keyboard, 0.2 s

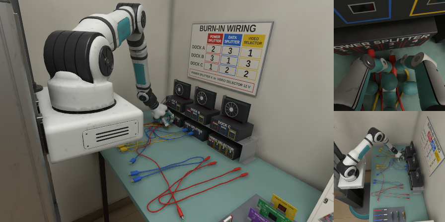R 34 486 1064, 55 78 30, -28 51 -81, 20, tips 0 -6 140, 18 4 141, 16 22 108, 12 -17 93, -25 -8 108. Base. Camera 1305, 2 36 93, 100 -6 0

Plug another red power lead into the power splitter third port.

> d1 f1 k2 e1 j3 x2
